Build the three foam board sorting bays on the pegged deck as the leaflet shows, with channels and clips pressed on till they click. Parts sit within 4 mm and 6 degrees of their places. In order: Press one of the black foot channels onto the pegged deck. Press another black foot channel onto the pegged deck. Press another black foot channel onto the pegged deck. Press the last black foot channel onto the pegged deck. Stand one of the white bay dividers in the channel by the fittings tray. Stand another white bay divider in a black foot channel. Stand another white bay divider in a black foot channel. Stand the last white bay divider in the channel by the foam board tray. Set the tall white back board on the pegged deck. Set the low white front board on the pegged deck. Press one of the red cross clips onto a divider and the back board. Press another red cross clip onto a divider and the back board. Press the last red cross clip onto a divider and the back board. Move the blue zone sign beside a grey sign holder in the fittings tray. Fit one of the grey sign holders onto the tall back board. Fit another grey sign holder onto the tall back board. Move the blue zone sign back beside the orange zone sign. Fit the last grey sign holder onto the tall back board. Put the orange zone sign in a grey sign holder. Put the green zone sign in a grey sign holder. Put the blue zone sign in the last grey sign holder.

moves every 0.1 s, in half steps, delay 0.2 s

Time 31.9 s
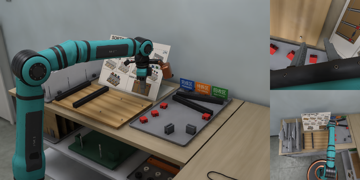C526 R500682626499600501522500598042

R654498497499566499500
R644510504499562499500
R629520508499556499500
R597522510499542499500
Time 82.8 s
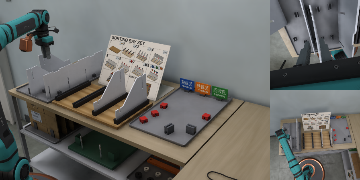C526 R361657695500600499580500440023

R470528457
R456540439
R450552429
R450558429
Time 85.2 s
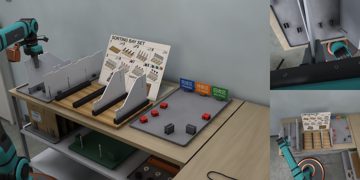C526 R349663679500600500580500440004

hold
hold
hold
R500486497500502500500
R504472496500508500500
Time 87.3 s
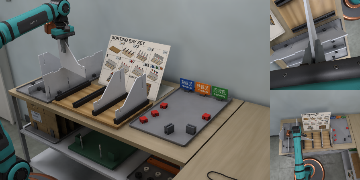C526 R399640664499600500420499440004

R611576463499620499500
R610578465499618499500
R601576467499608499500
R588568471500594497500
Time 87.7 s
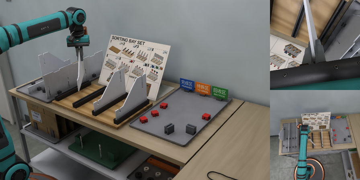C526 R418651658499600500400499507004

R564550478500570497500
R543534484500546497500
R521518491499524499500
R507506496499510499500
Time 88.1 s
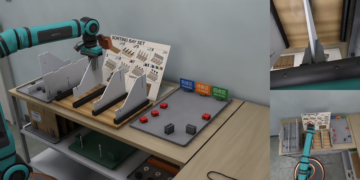C526 R433662653499600501418499557004

hold
hold
hold
hold
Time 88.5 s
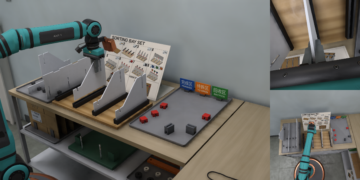C526 R434664652500600500422500563004

hold
R497498500
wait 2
R497506500
R496516498
R496522498
R497524497
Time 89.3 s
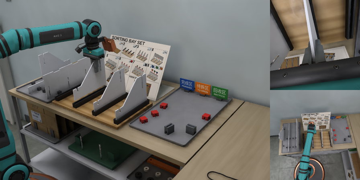C526 R434665653500600500422500563004

R499524499
R499524499
R499524499
R496522498500500500500
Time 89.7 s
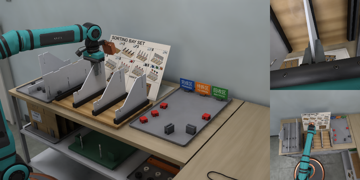C526 R434669652500600500422500563004

R496514498
hold
hold
R499504499
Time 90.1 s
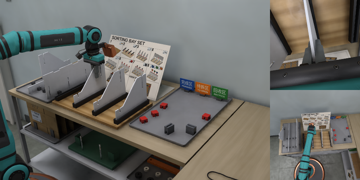C526 R434672652500600500422500563004

R499502499500500500515
R499502499500500500513
hold
hold
R499494499
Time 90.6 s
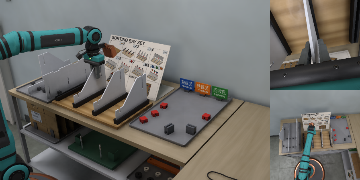C526 R434673653500600499422500563017

R497480500
R497462500
R497432500
R499410499
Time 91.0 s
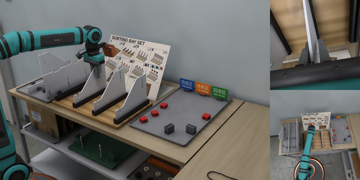C526 R434671653500600500422500563017

R499396499
R496396501500498500500
R488412511500488500500
R477434528500474500505
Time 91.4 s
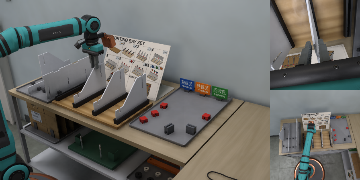C526 R434657653500600500422500563017

R459464553500450500500
R441488578500428500500
R425506601500406500500
R415516617501394501500
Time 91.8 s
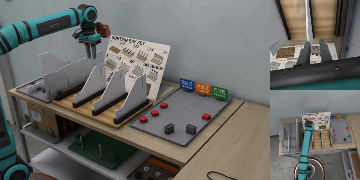C526 R430646659501600500412501547022

R409522625501386501500
R406522628501384501500
R406520628501382501500
R406518628500382503500
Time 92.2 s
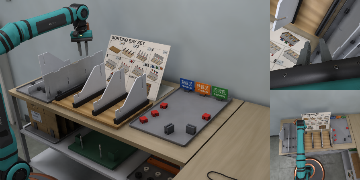C526 R416649678501600500401501486022

R406512628500382503500
R406508628501382501500
R406504628501382501500
R406502628501382501500
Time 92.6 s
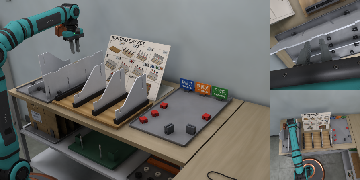C526 R401652701500600499434500425022

R406502628501382501500
R406502628501382501500
R408506626501382501500
R410510624500386500500
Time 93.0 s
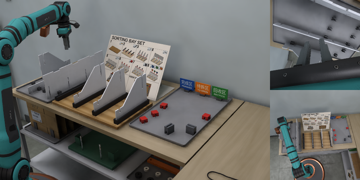C526 R385653723501600500498500400022

R419516612500398500500
R430518594500412500500
R449516568501436501500
R466510543501456501500
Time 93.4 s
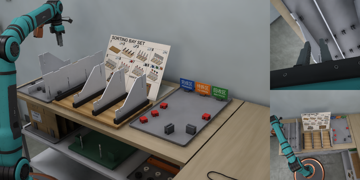C526 R370655744501600500560499420022

R484504521501478501500
R494500508
hold
hold
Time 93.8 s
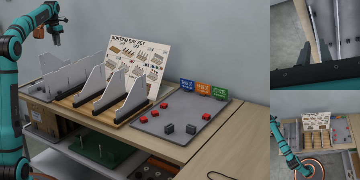C526 R365657752500600500578500438022

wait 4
R503496494
hold
hold
hold
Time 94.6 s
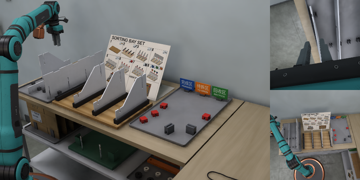C526 R365657752500600500578500438022

hold
R495504489
R485512476
R469526455
R455538438500498500500
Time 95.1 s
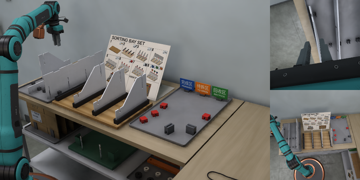C526 R365657751500600500578500438022

R448550428
R448558428
R459562442
R473562463
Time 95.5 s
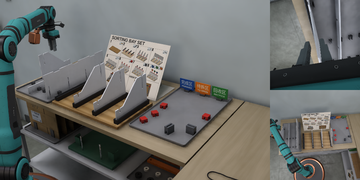C526 R358664743500600500579500438022

R488550481
R495536491
hold
hold
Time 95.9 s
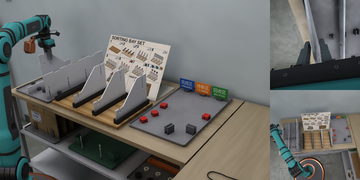C526 R352675735500600500579500438022

R500500497
R500498497500500500477
hold
hold
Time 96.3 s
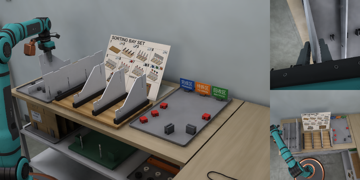C526 R352677735500600500579500438022

hold
R501496499
R501484499
R501468499
R500444497
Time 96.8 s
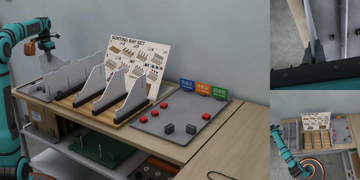C526 R352677735500600500579500438004

R500426497
R500428497
R500444497
R500468497
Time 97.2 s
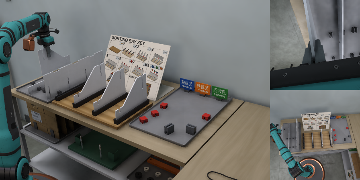C526 R352668735500600500579500438004

hold
hold
hold
R504488493500504500500
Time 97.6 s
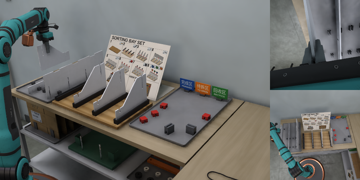C526 R352663735500600500579500438004

R509478489500512500500
R520460475500532500500
R534444463500554500500
R551422443501580501500
R563408429501598501500
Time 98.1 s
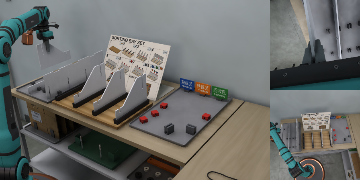C526 R353660734500600500574500433004

R570406423500612500500
R573414420500616500500
R574434418499620499500
R574454416499620499500
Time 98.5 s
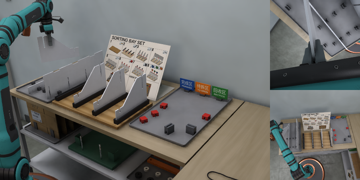C526 R363646723499600500529500404004

R574472416499620499500
R573486417500620500500
R574492418501620499500
R574496418500620497500
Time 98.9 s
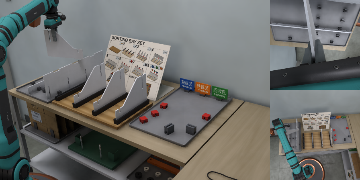C526 R375637709499600500459499409004

R573496417500618497500
R571500418499618499500
R566506424500610500500
R561522431500602500500
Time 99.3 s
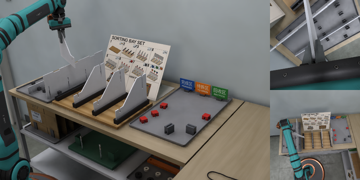C526 R388636696499600500409500459004

R558556436499594499500
R553590439499588499500
R547614447499576499500
R538618456499564499500
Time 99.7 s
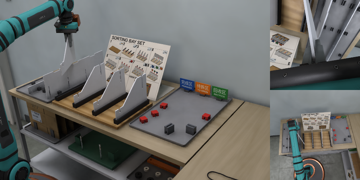C526 R399640683499600501402499521004

R526598470500544497500
R515570481500526497500
R506536489
R502514496
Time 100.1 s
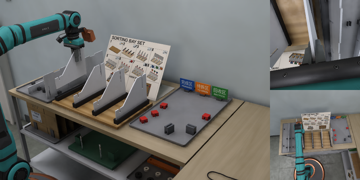C526 R407659675499600500419499559004

R500502497500502500500
R499500499
hold
hold
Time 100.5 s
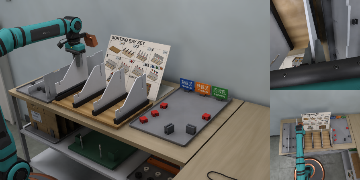C526 R407664674500600500422500563004

hold
hold
R497498500
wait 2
R497498500
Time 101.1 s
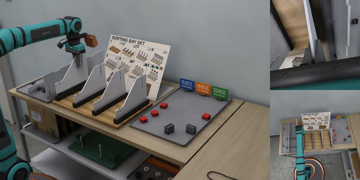C526 R407664674500600500422500563004

hold
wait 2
R499506499
R497514497
R497520497
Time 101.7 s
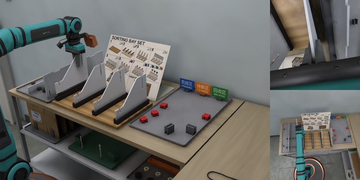C526 R407664675500600500422500563004

R499522499
R499524499
R499526499
R497524497
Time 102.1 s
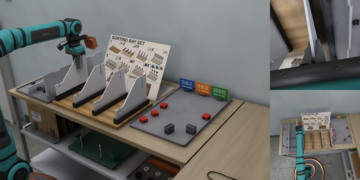C526 R407667674500600500422500563004

R497522497
R499514499
R499506499
hold
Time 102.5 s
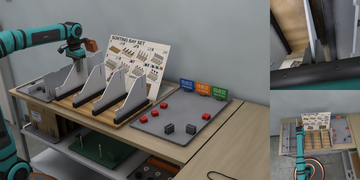C526 R407672674500600500422500563004

hold
hold
R497502500500500500514
hold
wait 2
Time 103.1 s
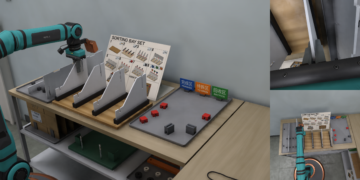C526 R407672674500600500422500563011

R500494497
R500482497
R499466499
R499438499
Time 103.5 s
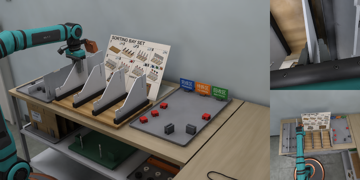C526 R407673674500600500422500563018

R499418499
R500402500
R497402503
R492420518
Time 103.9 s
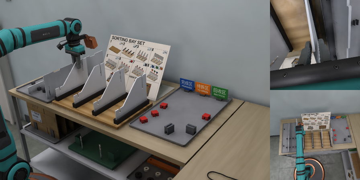C526 R407664674500600500422500563018

R486444535500500500504
R478480567500498500500
R471512588
R469542601
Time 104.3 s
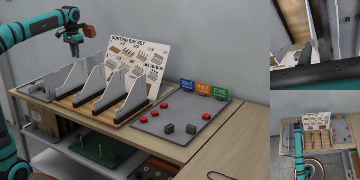C526 R406650677500600500422500563022

R469560595500498500500
R476558567
R485546539
R494528514
